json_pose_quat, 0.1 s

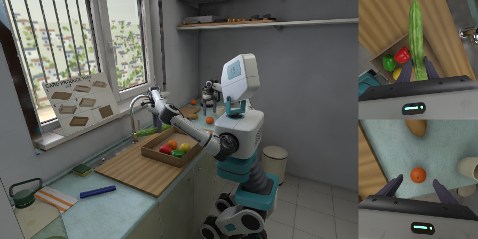R 456 -535 109, 0 0 -100, -38 -93 0, 104. L 541 106 184, 0 -1 -100, 91 -41 0, 39. Base. Camera -258 1123 761, 49 -79 -37, -86 -52 -3
{"right": {"position": [0.456, -0.535, 0.109], "rotation": [0.001, -0.981, 0.193, 0.001], "gripper": 0.104}, "left": {"position": [0.541, 0.106, 0.184], "rotation": [0.002, 0.841, 0.542, -0.004], "gripper": 0.039}, "base": [0.000, 0.000, 0.000]}

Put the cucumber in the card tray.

{"right": {"position": [0.455, -0.535, 0.109], "rotation": [0.002, -0.981, 0.193, 0.001]}, "left": {"position": [0.544, 0.047, 0.162], "rotation": [0.008, 0.788, 0.616, -0.002], "gripper": 0.034}}
